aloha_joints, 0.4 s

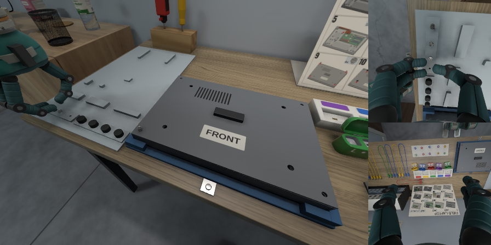R joints 150 92 -101 89 -61 115 119, 398 -388 484, 0 0 -100, 0 100 0, 126, tips 0 -75 146, 12 74 147, -12 74 147. L joints 50 100 -69 129 -104 57 48, 287 388 26, -4 0 -100, 100 0 -4, 10, tips 0 14 129, 12 -13 131, -12 -13 131. Torso joints 454. Base. Head 22 49. Camera 179 29 236, 61 24 -75, 37 -93 0
[0.872, 1.744, -1.203, 2.258, -1.816, 1.001, 0.846, 0.08, 0.000, 0.014, 0.129, 0.012, -0.013, 0.131, -0.012, -0.013, 0.131, 2.612, 1.609, -1.764, 1.556, -1.064, 2.008, 2.083, 1.00, 0.000, -0.075, 0.146, 0.012, 0.074, 0.147, -0.012, 0.074, 0.147, 0.454, 0.000, 0.000, 0.000, 0.379, 0.851]

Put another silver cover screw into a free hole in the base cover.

[0.852, 1.713, -1.214, 2.227, -1.847, 0.985, 0.847, 0.08, 0.000, 0.014, 0.129, 0.012, -0.013, 0.131, -0.012, -0.012, 0.131, 2.612, 1.609, -1.764, 1.556, -1.064, 2.009, 2.083, 1.00, 0.000, -0.075, 0.146, 0.012, 0.074, 0.147, -0.012, 0.074, 0.147, 0.454, 0.000, 0.000, 0.000, 0.379, 0.851]
